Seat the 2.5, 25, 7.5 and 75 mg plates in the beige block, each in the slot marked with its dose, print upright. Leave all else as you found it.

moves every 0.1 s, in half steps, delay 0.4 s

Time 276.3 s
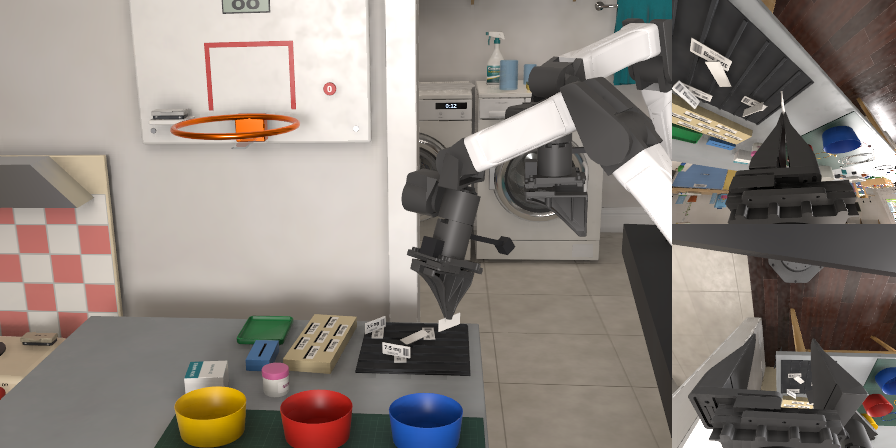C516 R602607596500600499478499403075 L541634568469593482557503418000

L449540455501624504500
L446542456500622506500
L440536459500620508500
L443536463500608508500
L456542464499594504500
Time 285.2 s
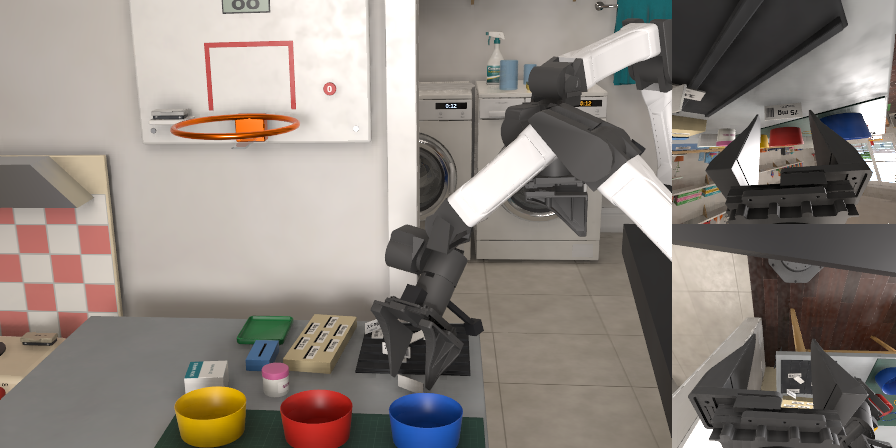C516 R602607596500600499478499403075 L524650547451574453569500428066

hold
hold
hold
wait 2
L487460514502500510490
hold
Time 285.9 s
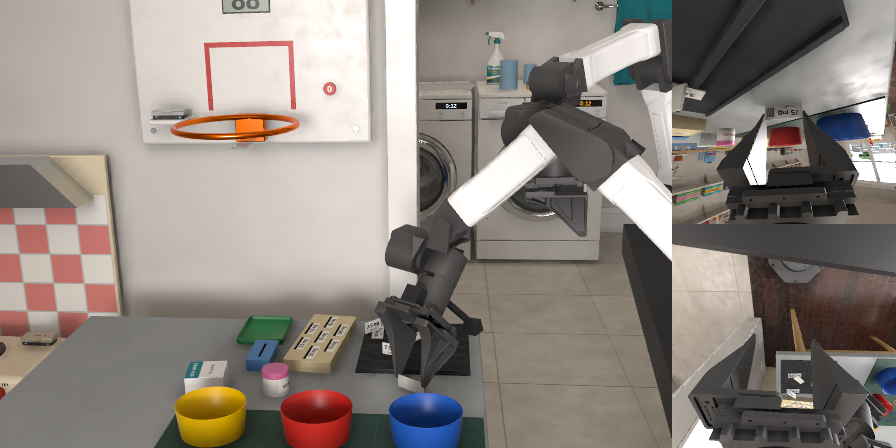C516 R602607596500600499478499403075 L524650547451574453569500428049

hold
L490434511502502508500
L493408512499506504500
L483382531500524502500
L463368559502546501500
L435400595502574501500
L414450623500596502500
L401486630500608502500
L392508627499612502500
L391528625496614501500
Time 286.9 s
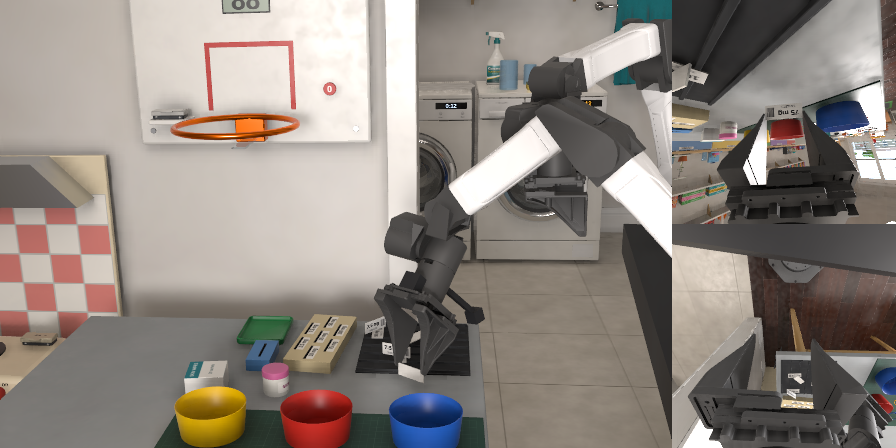C516 R602607596500600499478499403075 L523640548448573456564499423049

L398540619494612500500
L409540612496602499500
L418536593496588499500
L436532566498566499500
L455530540497546497500
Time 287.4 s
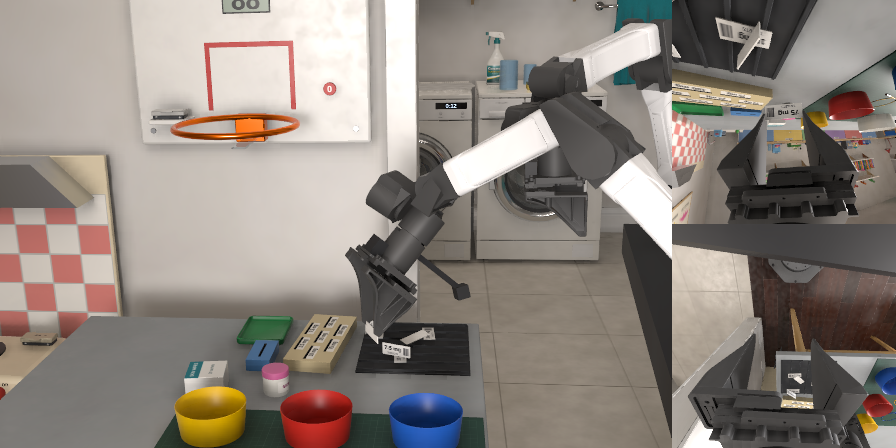C516 R602607596500600499478499403075 L508635564433573484523500403049

L480532518494530493500
L494532501
hold
L506532490
hold
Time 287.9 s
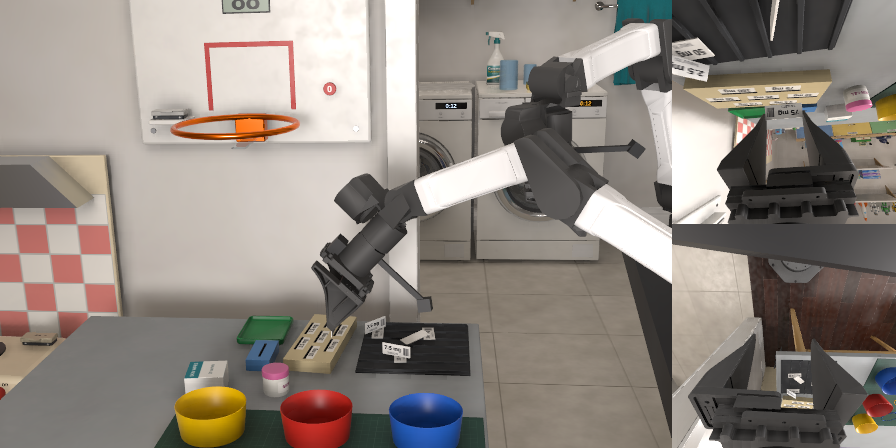C516 R602607596500600499478499403075 L493638581431570515478500403049

hold
hold
hold
L496544476491496498500
L494560467488492501500
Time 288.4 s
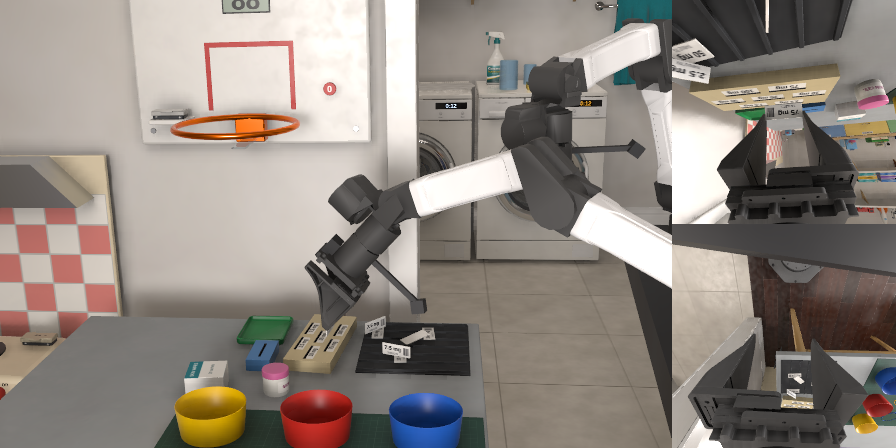C516 R602607596500600499478499403075 L493638583433572519471498404049

L495566464486490502500
L495572464
L498568469
L494560477
L495554481
L498552482
L498552482
L499554480
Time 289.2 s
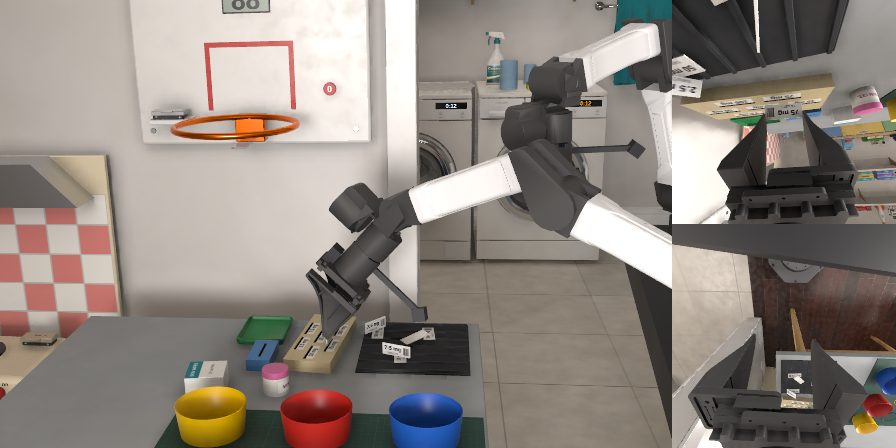C516 R602607596500600499478499403075 L492642580432572515473495404049

hold
hold
hold
L503548479
hold
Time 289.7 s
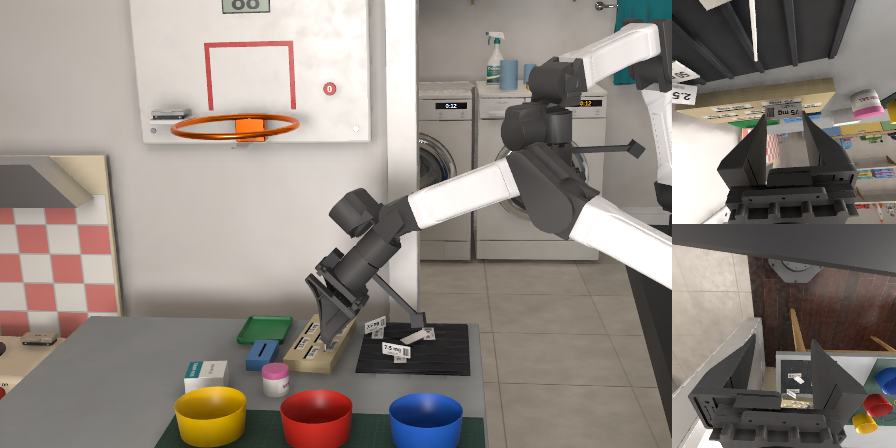C516 R602607596500600499478499403075 L492644580431571515474495404049

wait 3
L519562493495506489500
L534576504498512482500
L544590503496514476500
L552604495493512473500
L559622473490504468500
L559628454489498466500
L533584467495498479500
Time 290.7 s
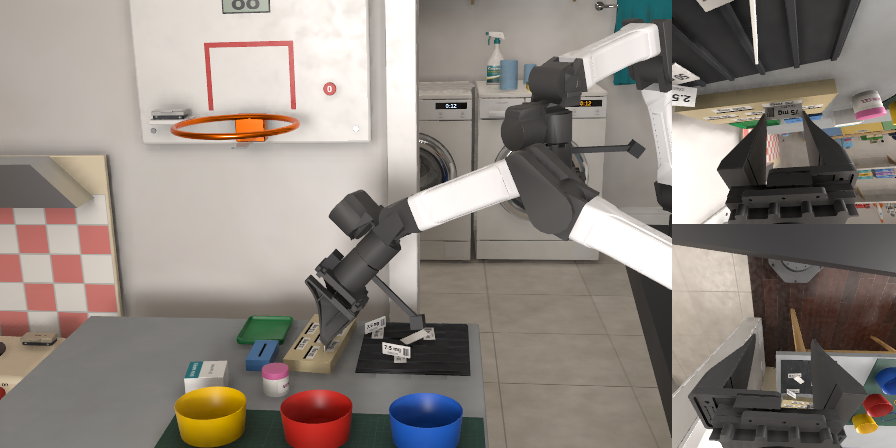C516 R602607596500600499478499403075 L492645581431571516473496404049

L505536488502498493500
L500524494503498497500
L500524494501498498500
L502524493
hold
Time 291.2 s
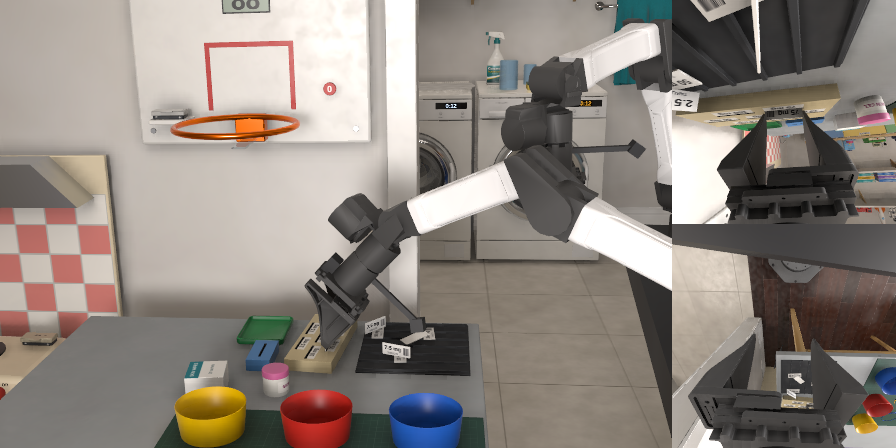C516 R602607596500600499478499403075 L492647581432572518472498404049

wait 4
L505514472495498497500
L507502453491498496500
L508500442
L510502434
L511502429
L511504429
L508504432490498494500
L507504438
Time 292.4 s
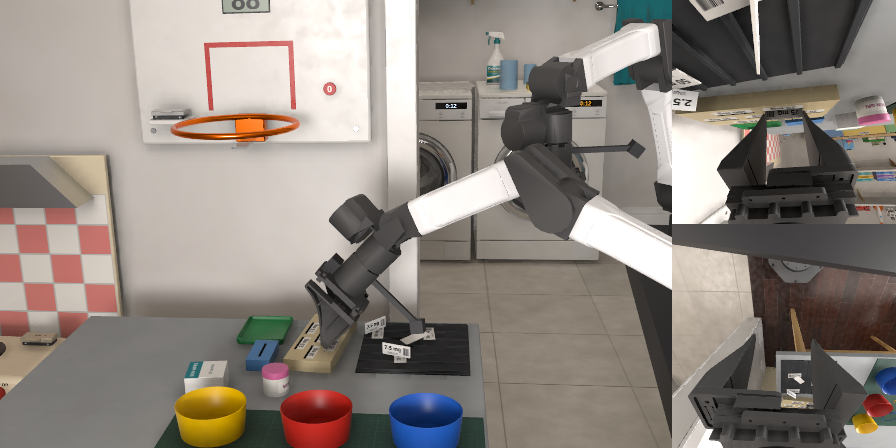C516 R602607596500600499478499403075 L492646581431570518473498404049

L507504447
L505502455
L500494477496500499500
L497486497500502502500
L496484499503502503500
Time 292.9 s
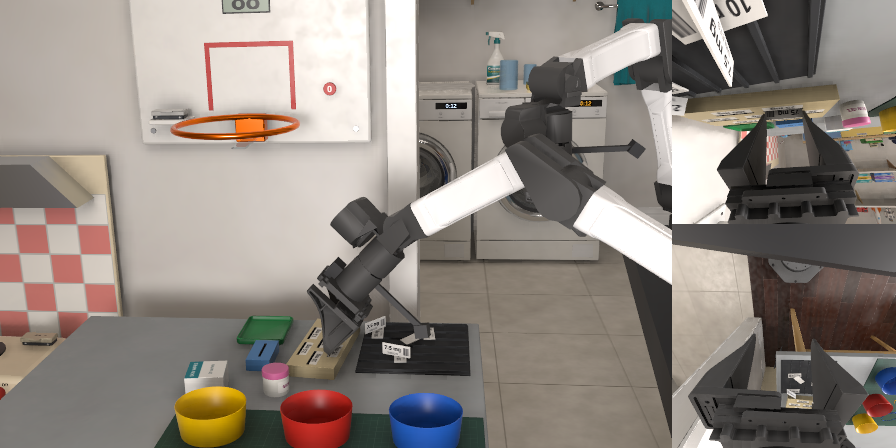C516 R602607596500600499478499403075 L493646574432571517473497404049

L496484499
hold
hold
L495484497
hold
hold
L495484497503502503517
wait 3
L493460498501502504500
L496424499
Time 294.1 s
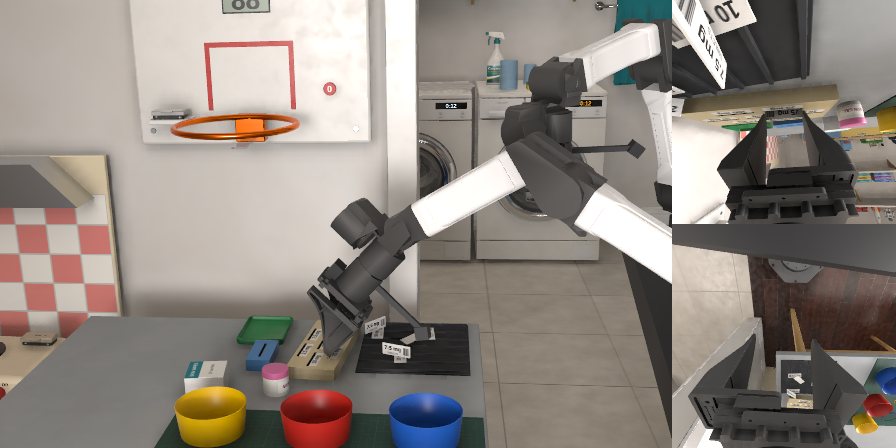C516 R602607596500600499478499403075 L493646574432571518473498404055

L519406503500510498500
L559406512497522488500
L592412522496532483500
L619438521495540479500
L637478519491542473500
L642514514486542470500
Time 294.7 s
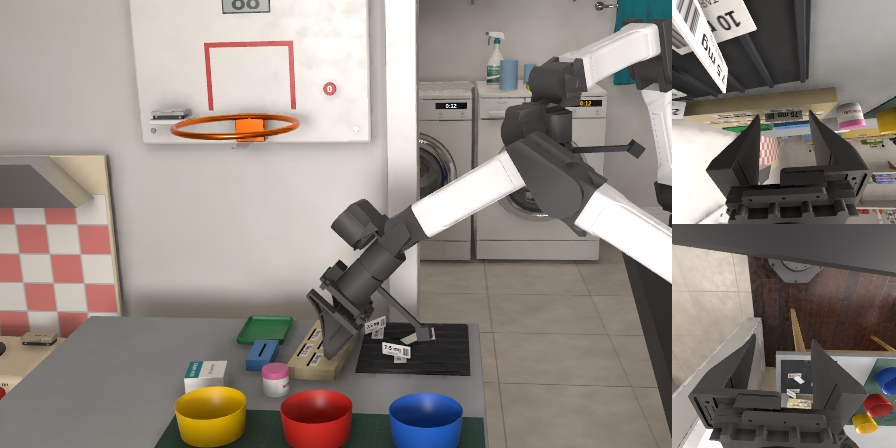C516 R602607596500600499478499403075 L494646573433572517473497404066

L628530507487536472500
L599524500488526478500
L567502497492518485500
hold
hold
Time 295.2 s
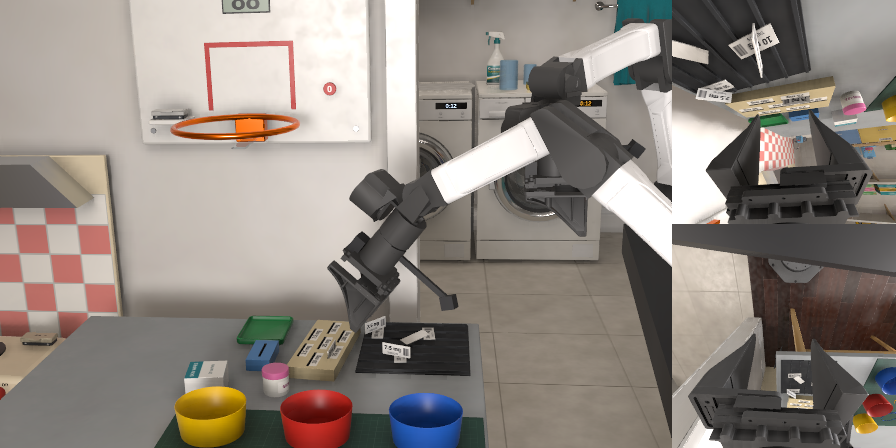C516 R602607596500600499478499403075 L511638576445579526455498411066

hold
hold
L510472508
hold
hold
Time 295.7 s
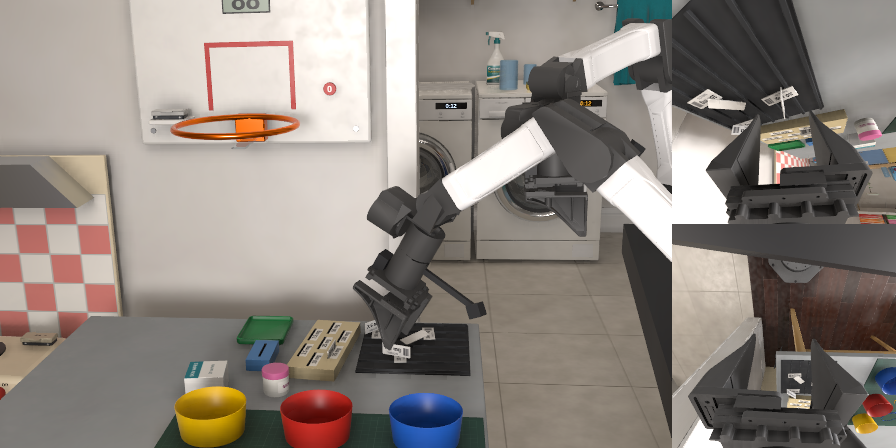C516 R602607596500600499478499403075 L520643575455585525449498414066

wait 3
L507508504500500502460
L503536503498496500500
L503552503
L503558503
L506564500
L513564495495498495500
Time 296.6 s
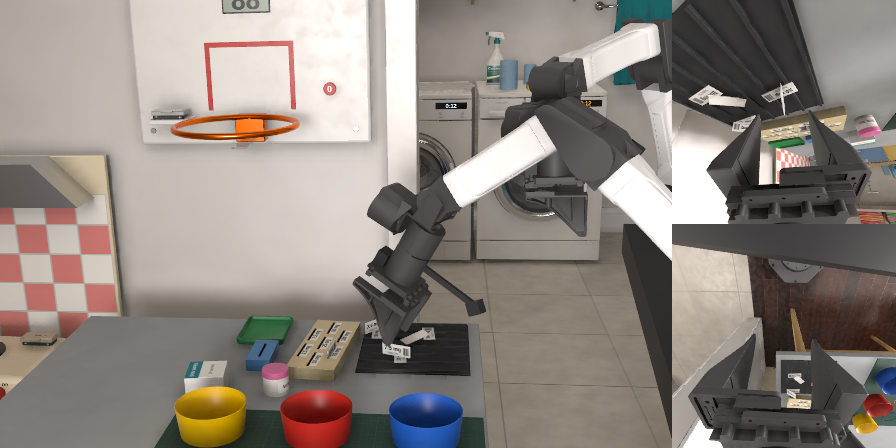C516 R602607596500600499478499403075 L520643576454585526449498414055

L517556494
hold
hold
hold
hold
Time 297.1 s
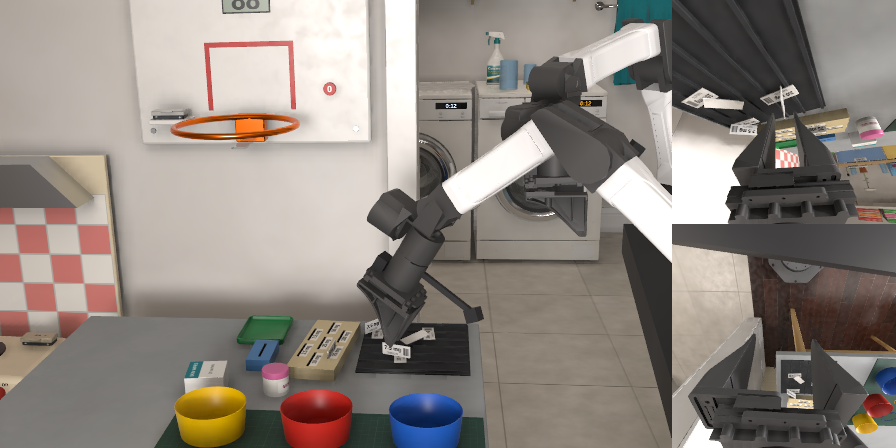C516 R602607596500600499478499403075 L519646576453584526449498414026

hold
hold
L512530497495498497474
hold
hold
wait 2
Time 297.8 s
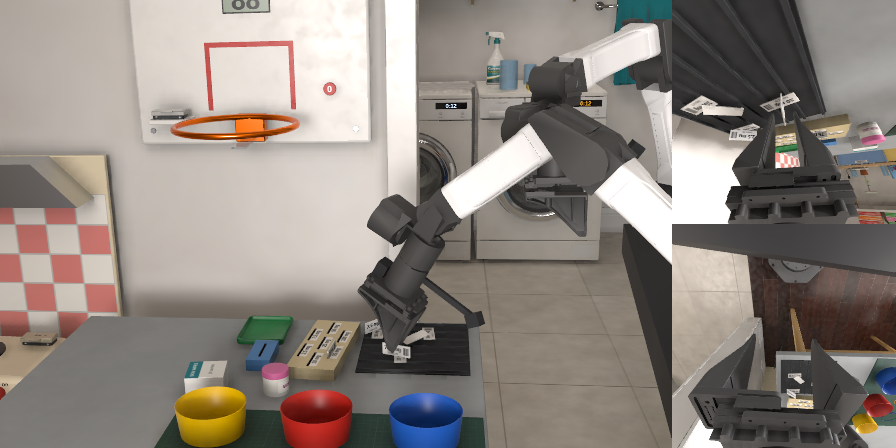C516 R602607596500600499478499403075 L520648576454585525449498414022

hold
L506472500498496500500
L503420495501492504500
L512396464503470503500
L521386429505448505500
L529392404511424512500
L539426385514408513500
L548482370513400511500
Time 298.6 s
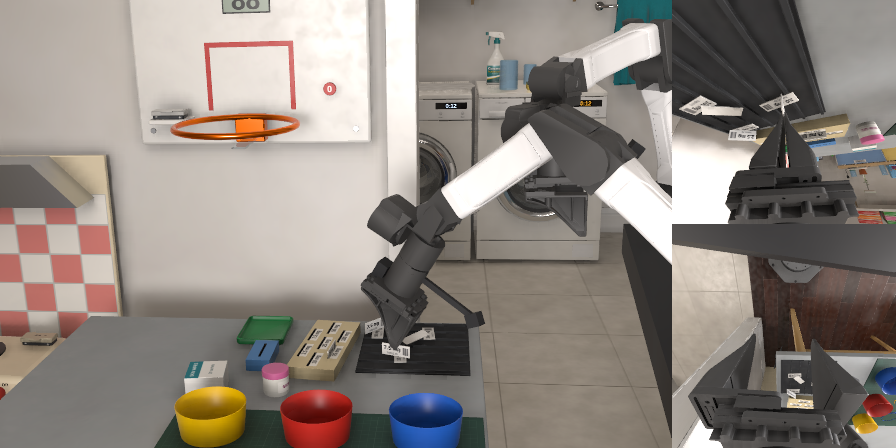C516 R602607596500600499478499403075 L520647575453585524450497413000

L551528367512400507500
L551552378509410504500
L548552395507424504500
L532532422506442507500
L515512447507458511500
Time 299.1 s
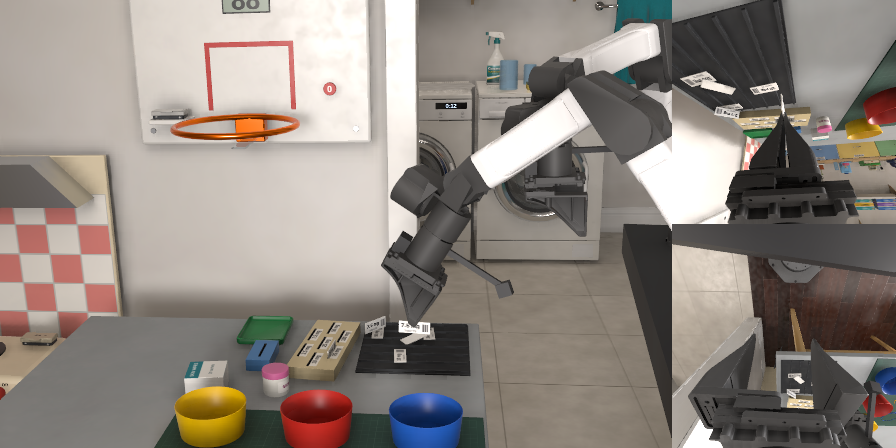C516 R602607596500600499478499403075 L527634562446583511480500402000

L498494469507472513500
hold
hold
hold
L486480495
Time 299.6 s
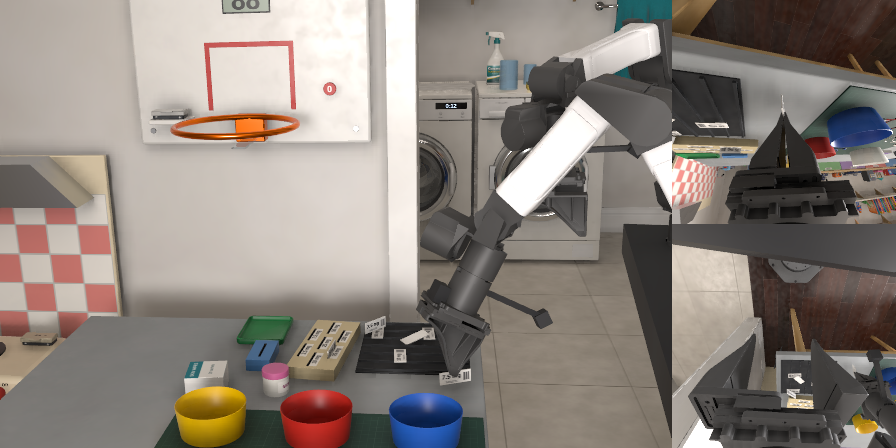C516 R602607596500600499478499403075 L540647543451587489519498402000

hold
hold
L498510486497498503500
L506534482493500498500
L508542482
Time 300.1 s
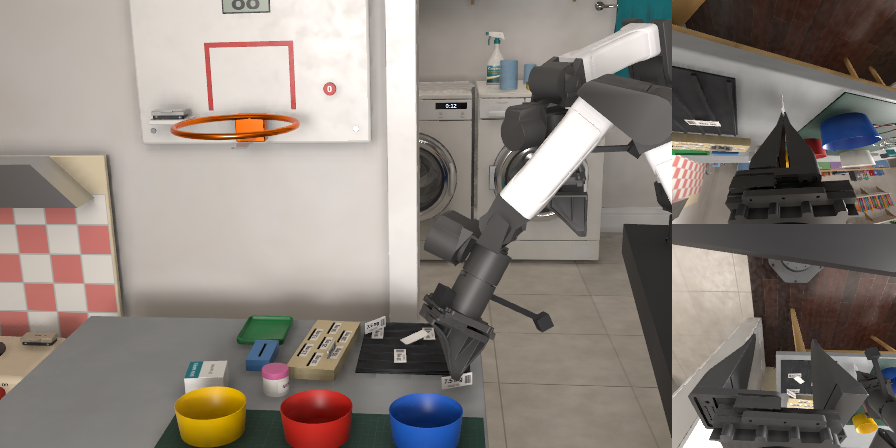C516 R602607596500600499478499403075 L540647542450586488524500403000

L508546482
L508546482
L508540482
L504530484
L506534482
L510534481493500496500
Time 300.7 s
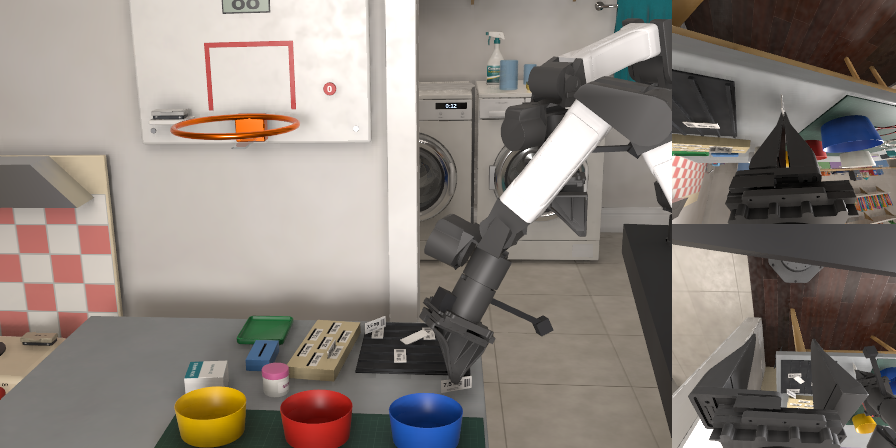C516 R602607596500600499478499403075 L540650542450586488524500403000

hold
hold
L505520488495500497500
L500508494498500499500
L499506496498500500500
hold
hold
L499506496498500500520
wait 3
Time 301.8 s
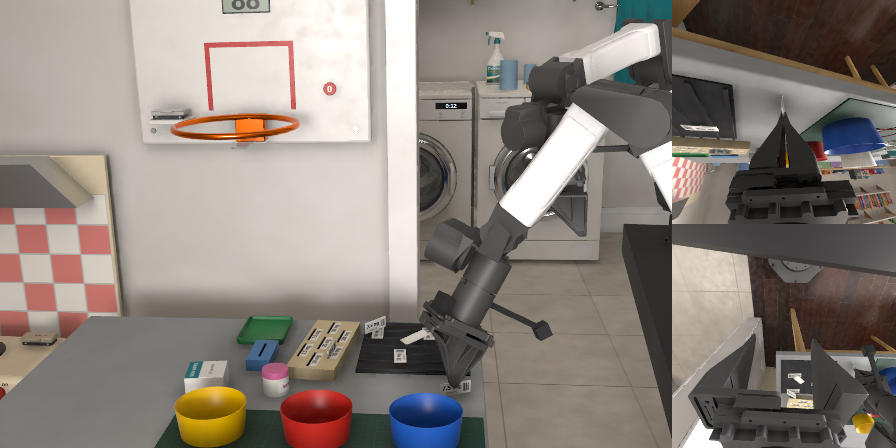C516 R602607596500600499478499403075 L540650542449585488523500403000

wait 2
L494466500499502502540
L489428505500508506540
L482412511500534515533
L476402519500564525500
L471412526503590534500
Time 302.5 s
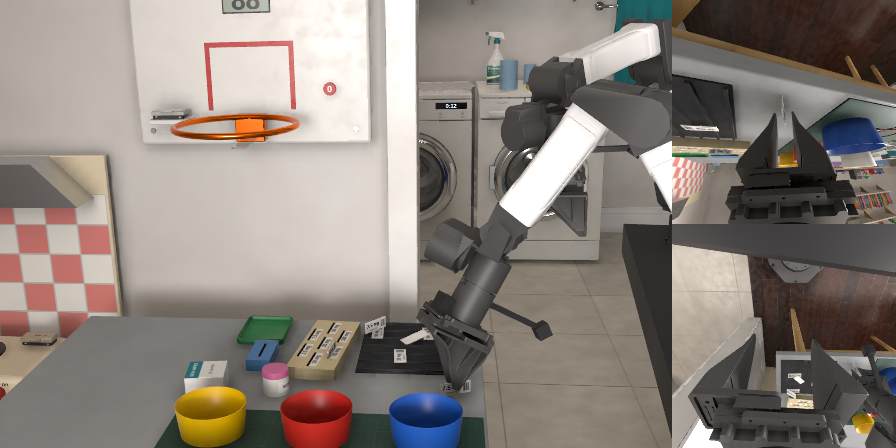C516 R602607596500600499478499403075 L540650542449585488523500403023

L482440525502604539500
L492474518499610537500
L496488516499612537500
L492486518504614538500
L493480522508616539500
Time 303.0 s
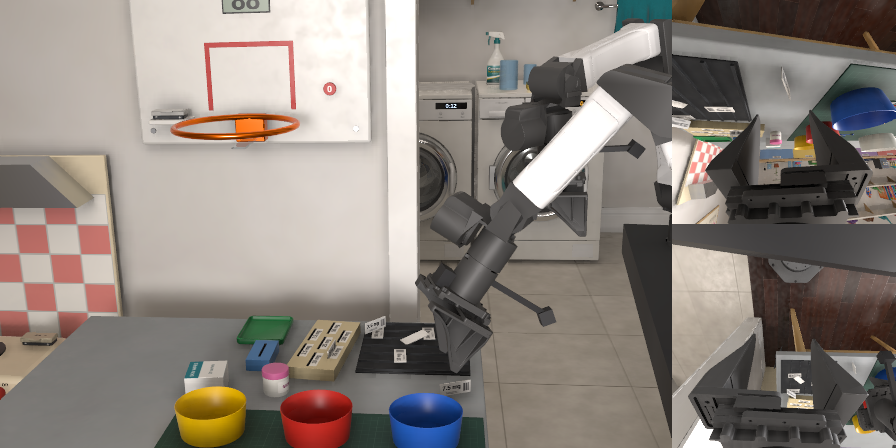C516 R602607596500600499478499403075 L538639544440580500502501400067

L498490523513616536500
L509506520516616529500
L513512519519616524500
L513514517519612520500
L514518515518602514500
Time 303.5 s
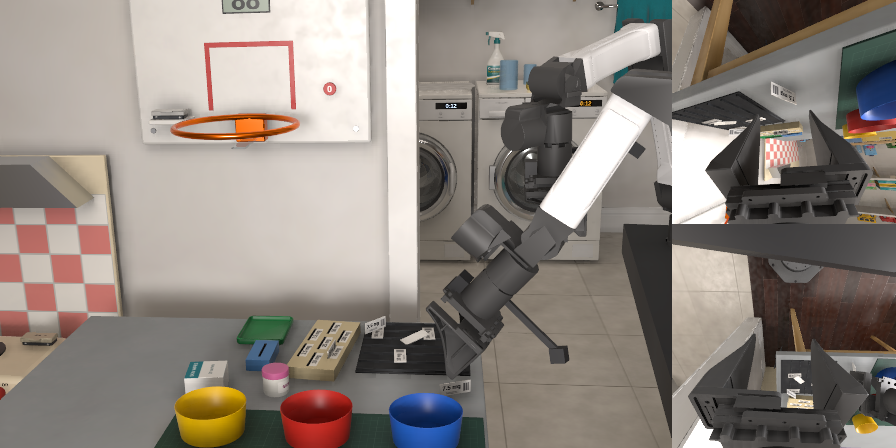C516 R602607596500600499478499403075 L540642543442572537444497417067

L509512512519588510500
L497500513517568510500
L494498510
L502504508
hold
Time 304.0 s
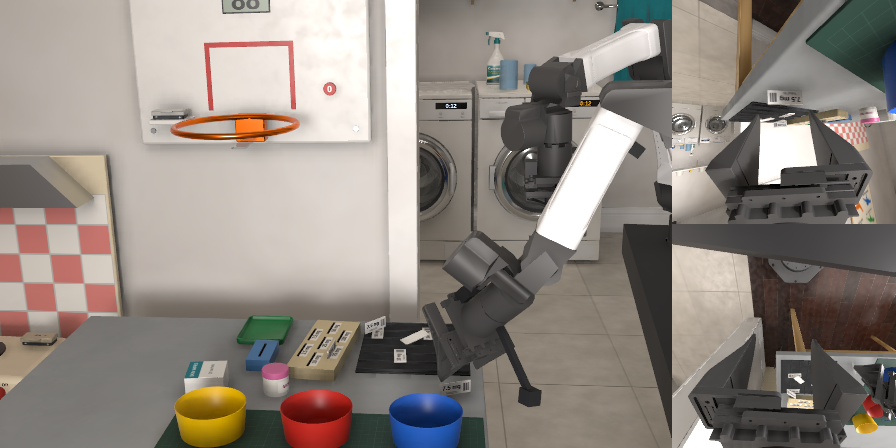C516 R602607596500600499478499403075 L541645543462565566412495453067

hold
hold
hold
hold
hold
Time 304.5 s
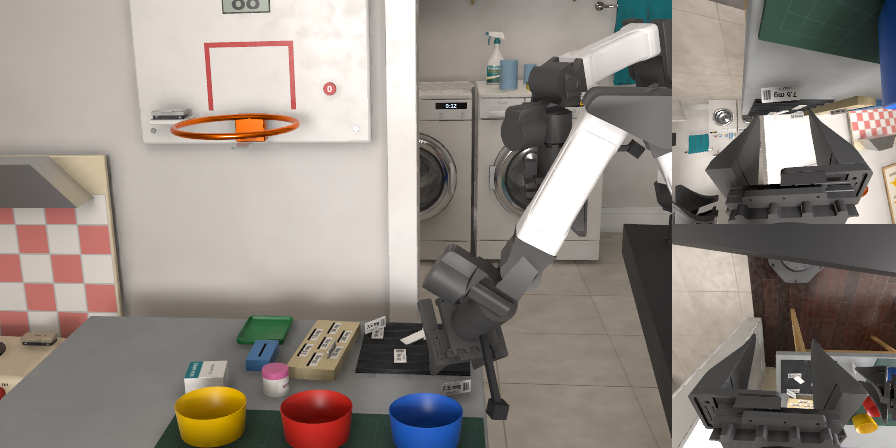C516 R602607596500600499478499403075 L540644544475559577404492474067

L487516497503504503500
L479528497503504505500
L478536495
L480532495503502505500
L481518497503502505500
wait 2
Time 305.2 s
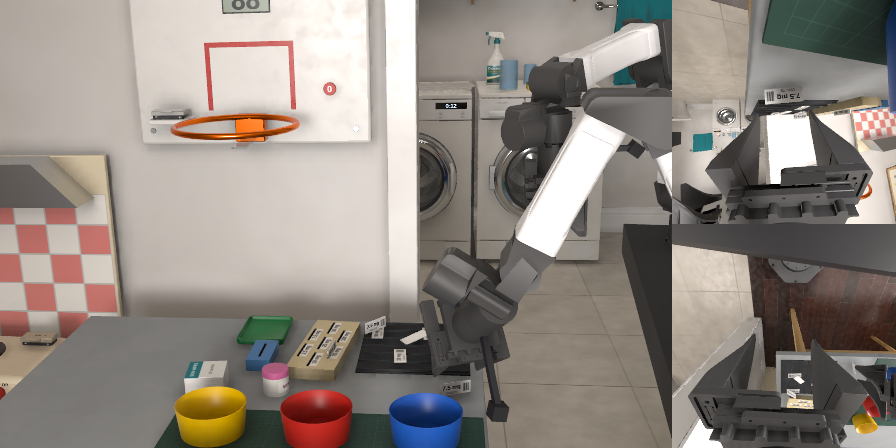C516 R602607596500600499478499403075 L540645544476559577403493476067

hold
hold
hold
hold
L484500500505502505476
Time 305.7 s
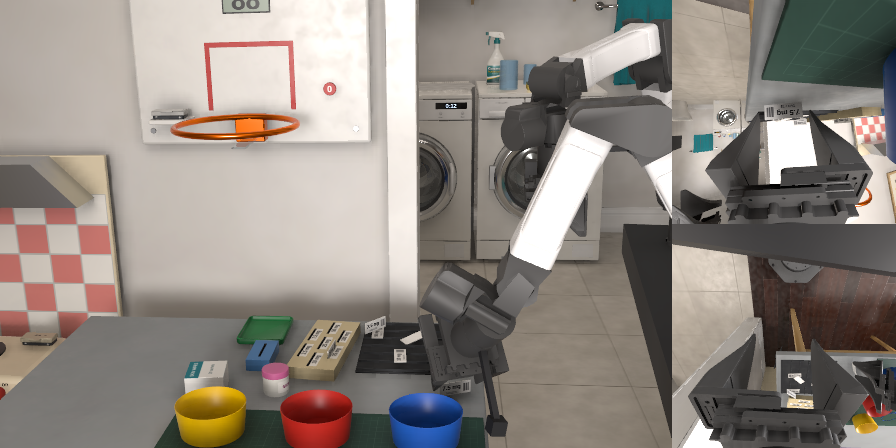C516 R602607596500600499478499403075 L540650543477559577403493476067

hold
hold
hold
hold
hold
L489464499502500501490
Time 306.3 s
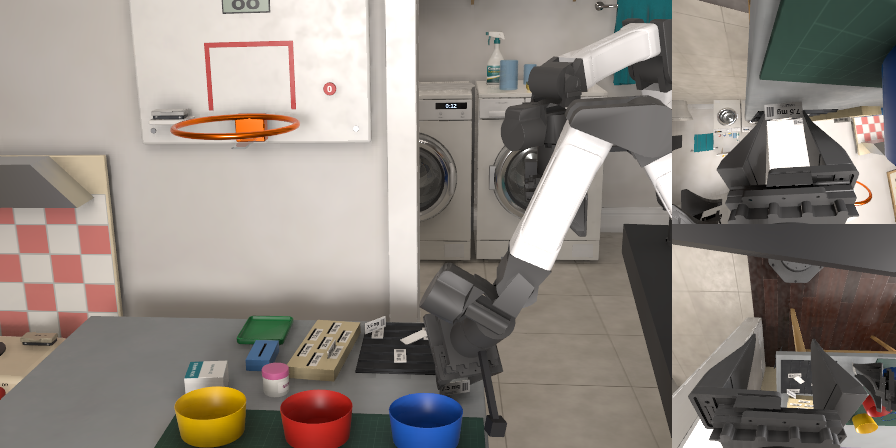C516 R602607596500600499478499403075 L540650543477559577403493476049

L492428500502496500500
L478394512500486500500
L457372527500474500500
L424392550501460504500
L400436569503448503500
L401480581503440497500
L401506581503434495500
L398518579502432493500
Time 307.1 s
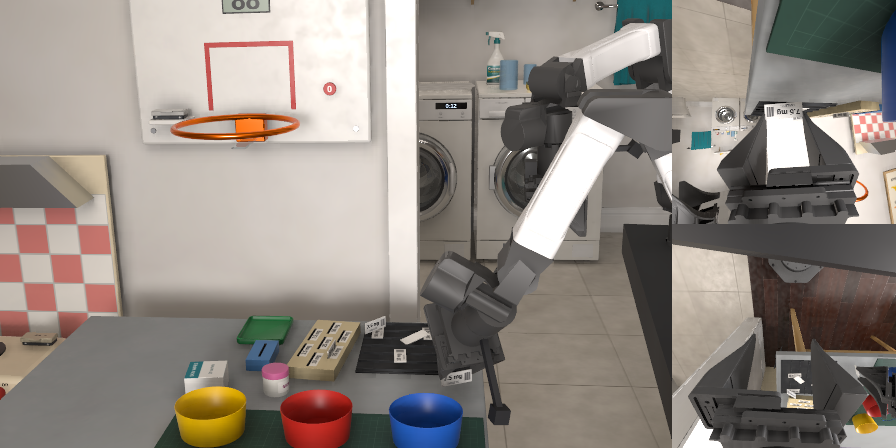C516 R602607596500600499478499403075 L540642544476559577404495474049

L397516576501432496500
L399512575501432496500
L405510574499434494500
L409514573499434494500
L412520570498434492500
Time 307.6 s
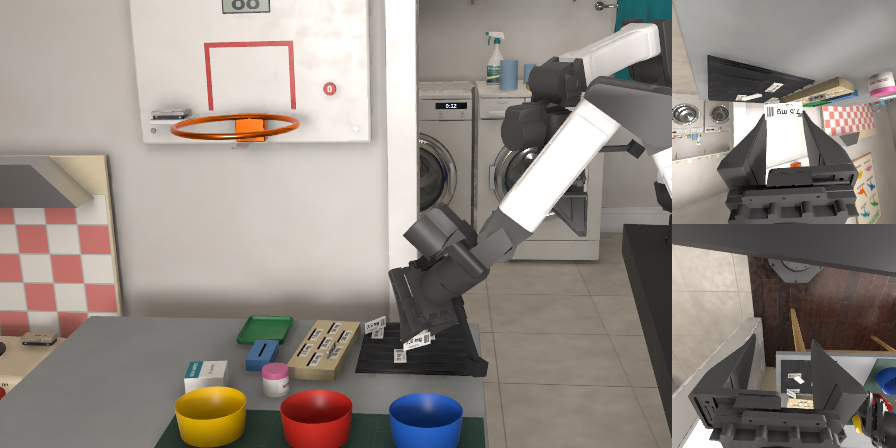C516 R602607596500600499478499403075 L526635557457559569413494451049

L418530568495434489500
L426542564495436487500
L429552563492436485500
L437560561490438486500
L446566555490444484500
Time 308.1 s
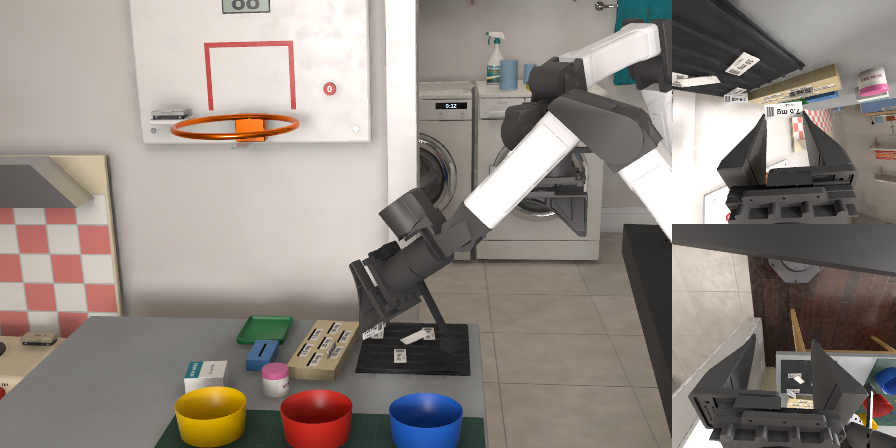C516 R602607596500600499478499403075 L509634572438558553433495426049

L457566548490452486500
L466560537493462489500
L472550528496472491500
L486546512
L500544500494488491500
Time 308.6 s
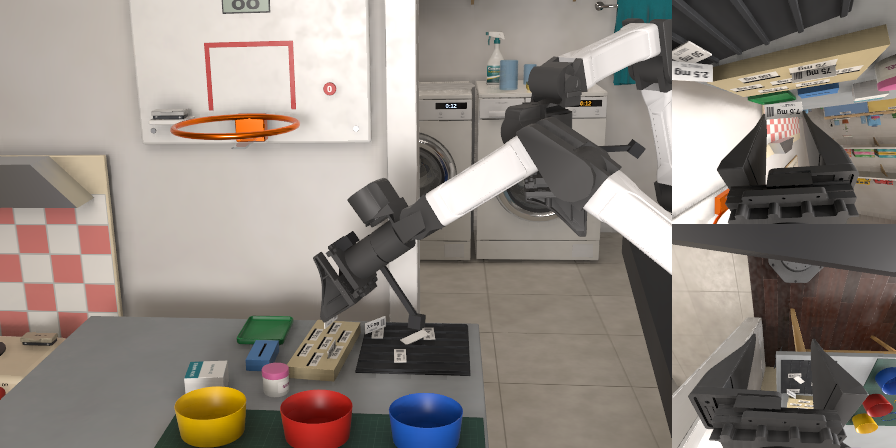C516 R602607596500600499478499403075 L492635587425557533458497409049

hold
hold
L508516498497496497500
L506514500
hold
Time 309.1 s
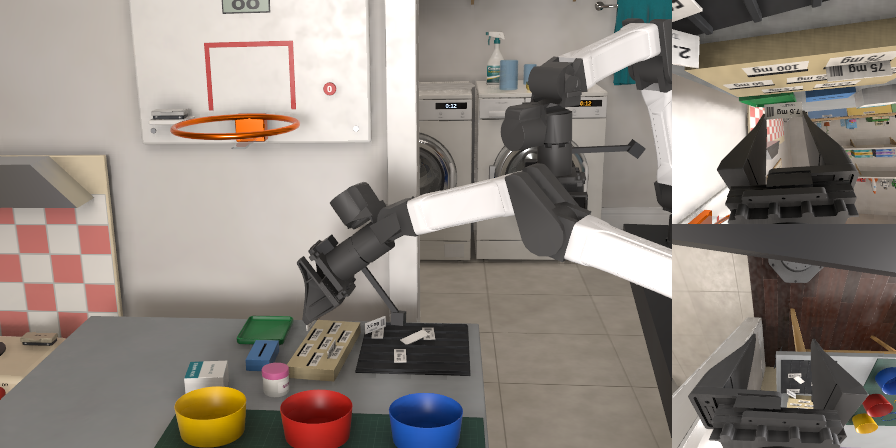C516 R602607596500600499478499403075 L484638595421556523471499404049

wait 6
L507524511501500496500
L510534516505502495500
L507536519
L507542519505502497500
L511558512503502495500
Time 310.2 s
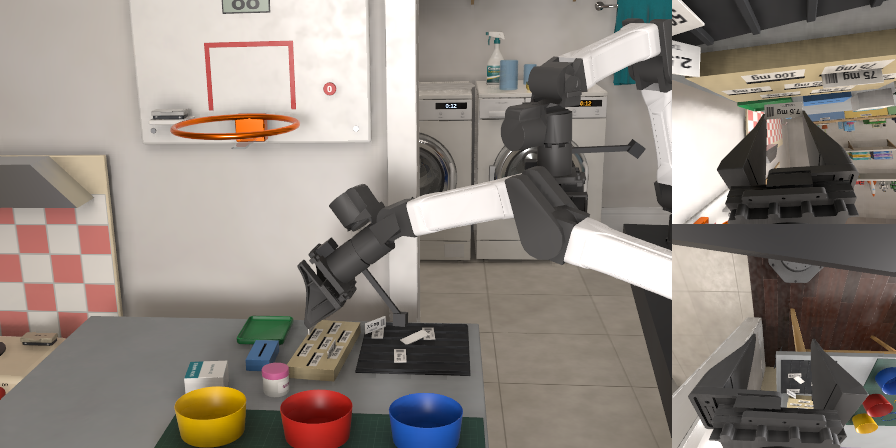C516 R602607596500600499478499403075 L485641593422559521472498404049

L516566506500502492500
L516560504
hold
L515556502
hold
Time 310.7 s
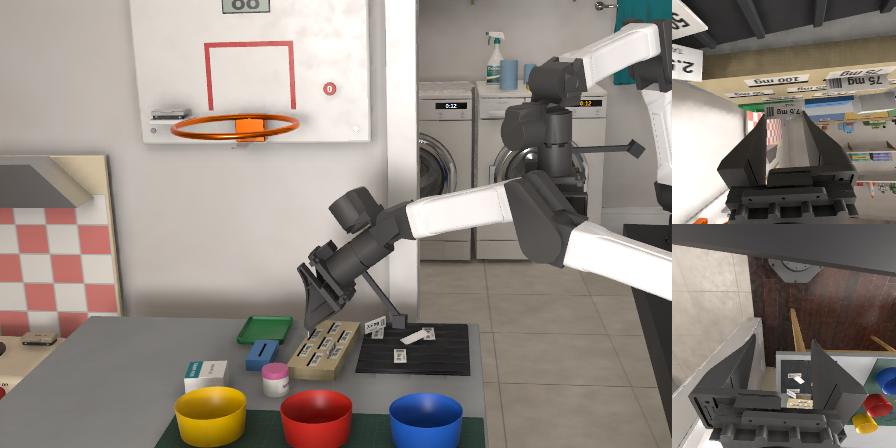C516 R602607596500600499478499403075 L485642594422559522472499404049

L515550502
hold
hold
hold
hold
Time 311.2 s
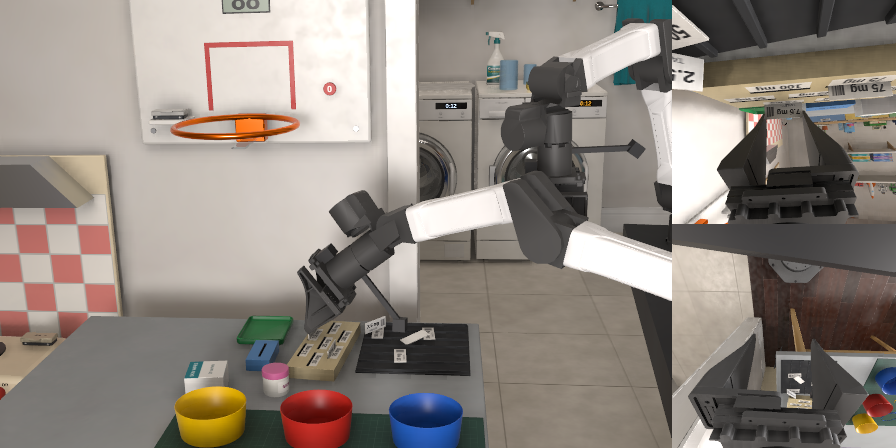C516 R602607596500600499478499403075 L485643594422559523472500404049

L513560478492496492500
L510572456485490491500
L516588449481488488500
L528602448479492481500
L547614459475500473500
L560624468474506470500
L536574487483506482500
L507518504495504495500
L497506505498502499500
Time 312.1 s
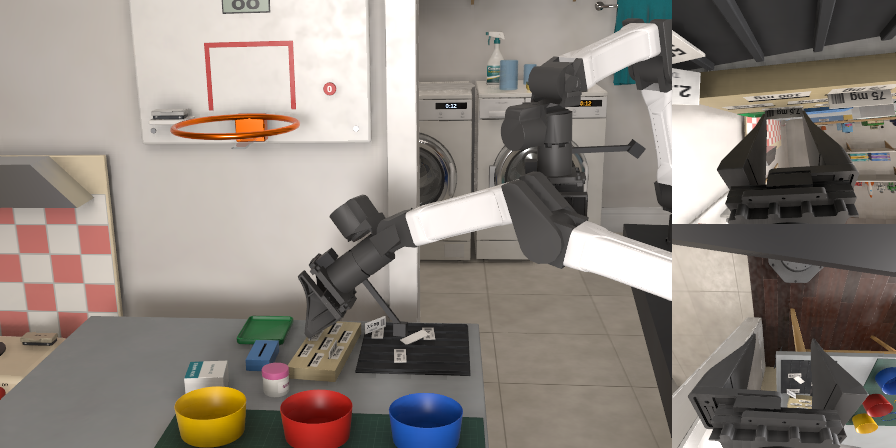C516 R602607596500600499478499403075 L485646593422559520474499403049

L497506503
hold
hold
hold
hold
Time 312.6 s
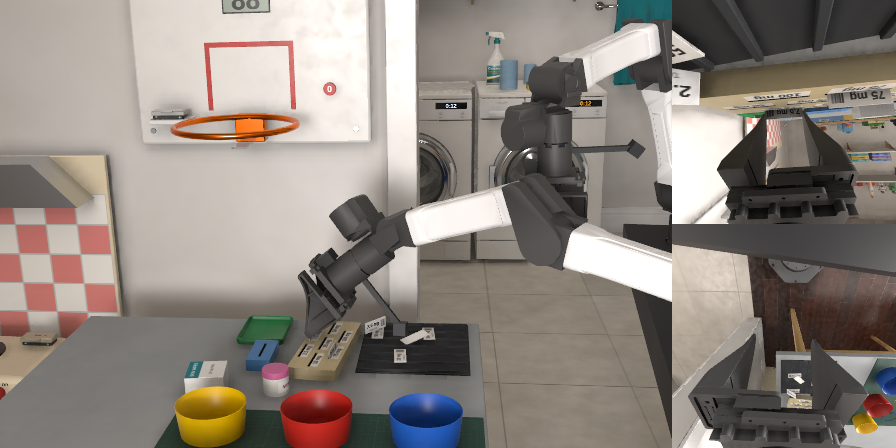C516 R602607596500600499478499403075 L485645593422559520473498404049

hold
L521558493493504489500
L541598483486506479500
L554624476483506473500
L566646467480506468500
L585672454473506457500
L597686444469508452500
L570628466479506466500
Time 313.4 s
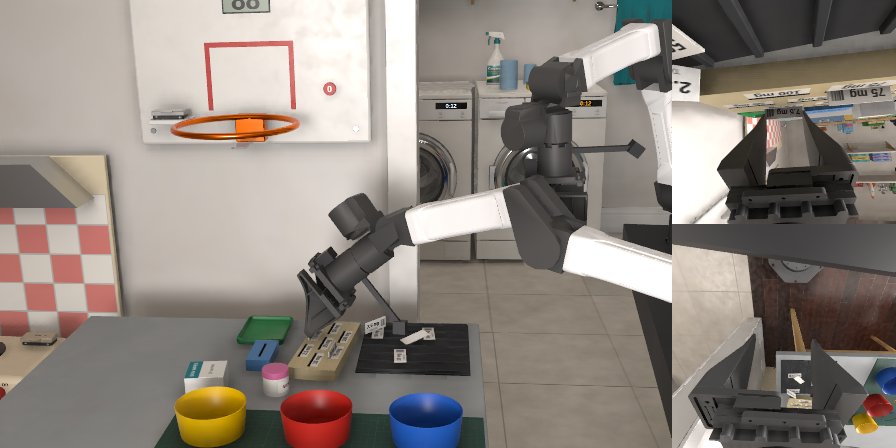C516 R602607596500600499478499403075 L485646594423560521473498404049

L534562489490504484500
L522536498494502491500
L516524504497502495500
L514524505
hold
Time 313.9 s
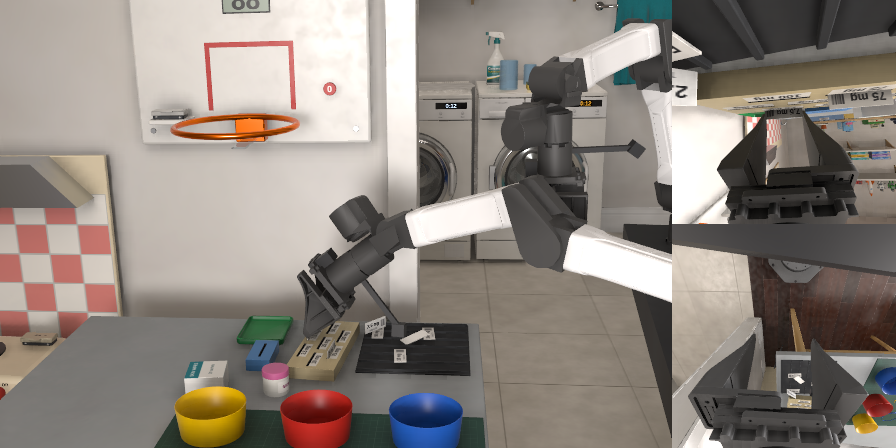C516 R602607596500600499478499403075 L485646594422559521473499404049

L514526507
hold
hold
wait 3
L549606483488504476500
L585674460478504460500
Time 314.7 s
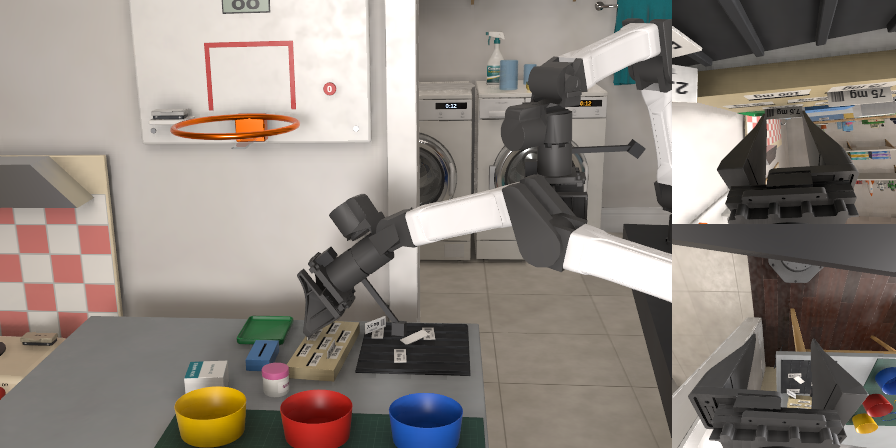C516 R602607596500600499478499403075 L485645594421558521473498404049

L613718440470504446500
L629730430464504439500
L603680443471504450500
L566612467482502470500
L539562482492502484500
L517526496498502492500
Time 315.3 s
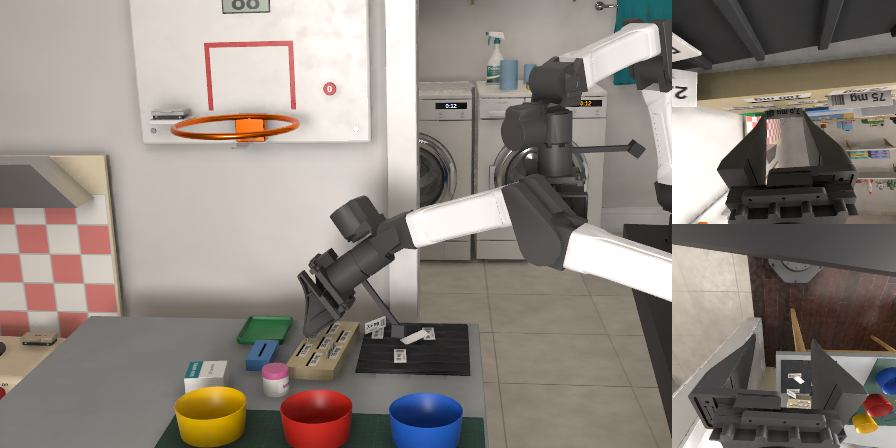C516 R602607596500600499478499403075 L485646594421558522473499404049

L512522499499502494500
L513524501
hold
hold
hold
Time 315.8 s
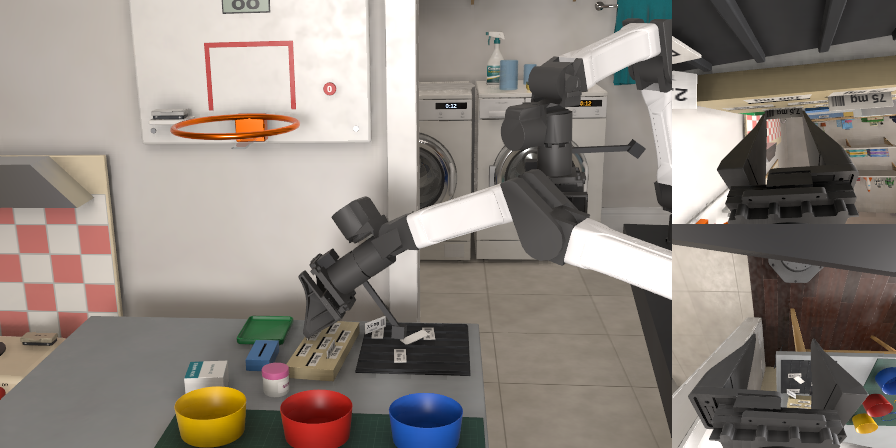C516 R602607596500600499478499403075 L485646594420557522473499404049

hold
hold
L515526500498502492517
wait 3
L510490506501502496500
L503426514504506501500
L518388529505520505500
L550370549504546507500
L585368567502572508500
